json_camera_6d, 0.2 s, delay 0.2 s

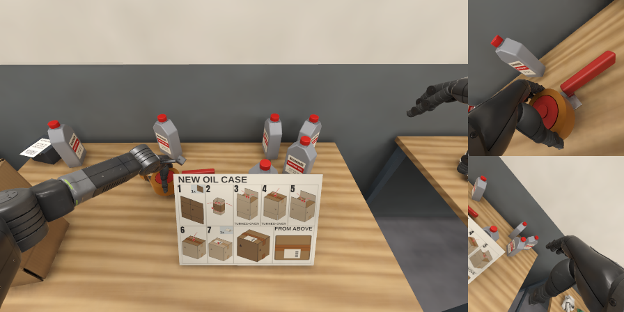R 329 -33 347, 10 51 85, -18 -83 52, 96, tips 15 -12 123, 21 104 125, 4 107 126, -12 106 122, -28 103 103. L -256 85 834, -1 74 67, 8 67 -74, 96, tips 16 12 123, 21 -107 124, 4 -104 126, -13 -101 122, -28 -98 106. Base. Head 0 43. Camera 1481, 0 -72 -69
{"right": {"position": [0.329, -0.033, 0.347], "rotation": [-0.978, 0.208, -0.006, -0.180, -0.832, 0.525], "gripper": 0.096, "thumb": [0.015, -0.012, 0.123], "index": [0.021, 0.104, 0.125], "middle": [0.004, 0.107, 0.126], "ring": [-0.012, 0.106, 0.122], "little": [-0.028, 0.103, 0.103]}, "left": {"position": [-0.256, 0.085, 0.834], "rotation": [0.997, -0.047, 0.066, 0.081, 0.671, -0.737], "gripper": 0.096, "thumb": [0.016, 0.012, 0.123], "index": [0.021, -0.107, 0.124], "middle": [0.004, -0.104, 0.126], "ring": [-0.013, -0.101, 0.122], "little": [-0.028, -0.098, 0.106]}, "base": [0.000, 0.000, 0.000], "head": [-0.001, 0.759]}

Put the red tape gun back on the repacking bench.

{"right": {"position": [0.359, 0.012, 0.361], "rotation": [-0.996, 0.060, -0.065, -0.087, -0.785, 0.613], "gripper": 0.096, "thumb": [0.015, -0.012, 0.123], "index": [0.021, 0.105, 0.124], "middle": [0.004, 0.107, 0.126], "ring": [-0.012, 0.106, 0.122], "little": [-0.028, 0.105, 0.102]}, "left": {"position": [-0.258, 0.091, 0.840], "rotation": [0.996, -0.046, 0.071, 0.083, 0.676, -0.733], "gripper": 0.087, "thumb": [0.012, -0.031, 0.124], "index": [0.017, -0.079, 0.129], "middle": [0.005, -0.084, 0.126], "ring": [-0.008, -0.092, 0.123], "little": [-0.028, -0.100, 0.105]}, "base": [0.000, 0.000, 0.000], "head": [-0.004, 0.759]}
